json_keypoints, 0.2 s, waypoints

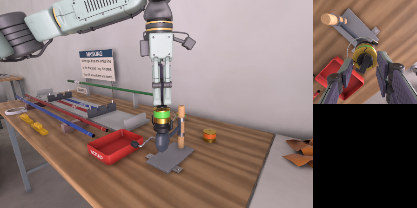R 713 -147 205, 1 0 -100, -80 -61 0, 38. Camera 345 -373 309, 80 53 -28, 54 -84 -3
{"arm": {"points": [712.6, -146.5, 325.0, 736.3, -129.0, 205.1, 690.3, -164.1, 204.9]}}

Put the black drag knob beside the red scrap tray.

{"arm": {"points": [712.6, -146.5, 325.0, 724.2, -137.8, 205.0, 702.4, -155.3, 204.9]}}
